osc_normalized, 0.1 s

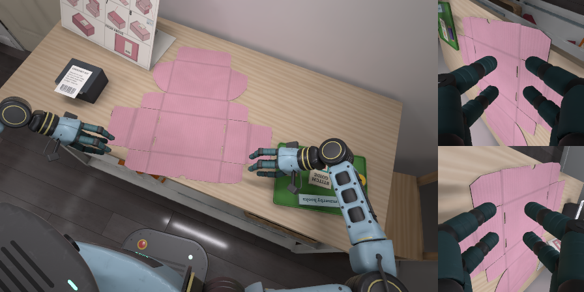R 430 -267 122, -9 74 -67, -8 67 74, 27, tips 19 -22 131, 19 21 131, -19 21 131, -19 -22 131. L 376 178 123, 9 -74 -67, -8 66 -75, 27, tips 19 22 131, 19 -22 131, -19 -22 131, -19 22 131. Base. Camera 154 -176 862, 38 4 -92, 24 -97 6

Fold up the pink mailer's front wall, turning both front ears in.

[0.010, 0.035, -0.133, 0.000, 0.000, 0.000, 0.50, 0.000, 0.000, 0.000, 0.000, 0.000, 0.000, 0.000, 0.000, 0.000, 0.000, 0.000, 0.000, 0.023, -0.038, -0.132, 0.000, 0.000, 0.000, 0.50, 0.000, 0.000, 0.000, 0.000, 0.000, 0.000, 0.000, 0.000, 0.000, 0.000, 0.000, 0.000, 0.000, 0.000, 0.000]
